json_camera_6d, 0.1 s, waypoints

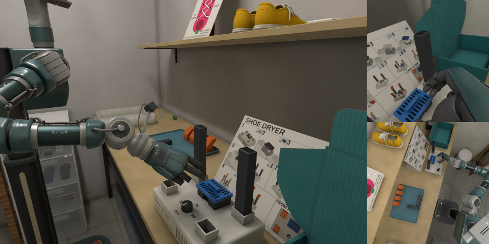R 24 134 614, 52 52 68, 73 15 -67, 49, tips 15 15 125, 24 79 126, 6 78 126, -10 41 66, -21 39 60. Base. Camera 497, -1 -96 -30
{"arm": {"position": [0.024, 0.134, 0.614], "rotation": [0.454, -0.839, 0.301, 0.726, 0.152, -0.671], "gripper": 0.049, "thumb": [0.015, 0.015, 0.125], "index": [0.024, 0.079, 0.126], "middle": [0.006, 0.078, 0.126], "ring": [-0.010, 0.041, 0.066], "little": [-0.021, 0.039, 0.060]}, "base": [0.000, 0.000, 0.000]}

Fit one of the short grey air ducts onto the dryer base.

{"arm": {"position": [-0.006, 0.131, 0.659], "rotation": [0.377, -0.839, 0.393, 0.820, 0.105, -0.563], "gripper": 0.048, "thumb": [0.015, 0.014, 0.125], "index": [0.023, 0.078, 0.126], "middle": [0.007, 0.079, 0.126], "ring": [-0.010, 0.041, 0.066], "little": [-0.021, 0.039, 0.059]}, "base": [0.000, 0.000, 0.001]}
